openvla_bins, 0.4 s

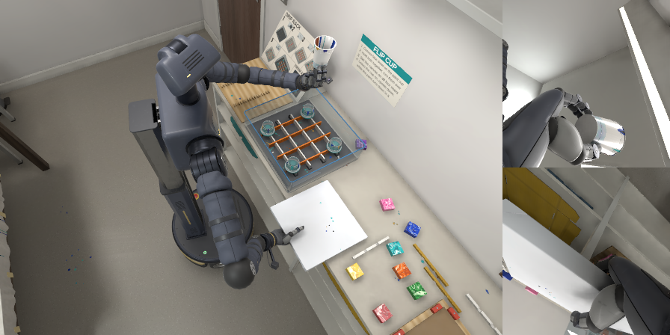R 214 270 1294, 88 -47 7, 15 43 89, 54, tips 15 12 124, 21 81 125, 4 81 125, -12 82 122, -28 84 109. L 253 -379 1103, -1 -50 -86, -6 -86 50, 44, tips 15 -13 124, 24 -72 125, 6 -72 125, -10 -42 56, -22 -42 51. Base. Camera 1274, 0 -50 -87

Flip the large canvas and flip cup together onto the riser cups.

132 126 129 128 128 128 121 128 127 128 128 123 128 128 123 128 128 123 128 128 123 128 128 128 128 128 128 128 78 128 128 128 128 128 128 128 128 128 128 128 128 128 128 128 128 128 128
